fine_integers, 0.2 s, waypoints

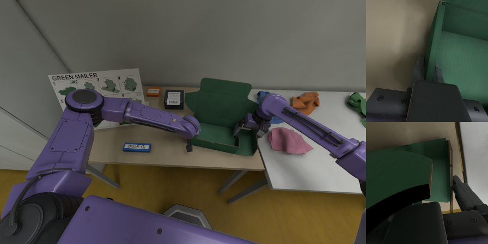R 543 -203 66, -1 10 -100, 1 -100 -10, 94. L 531 69 28, 53 0 -85, 2 -100 1, 14. Base. Head 13 52. Camera 122 17 617, 61 14 -78, 23 -97 0
54306,-20294,6591,-30430,-219,84,9400,53066,6855,2791,30157,277,8617,1375,0,0,0,2325,9006

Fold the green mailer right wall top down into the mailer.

54372,-20879,2325,-30805,-227,56,9400,53230,7065,2123,30201,284,8946,955,2,0,6,2319,9004
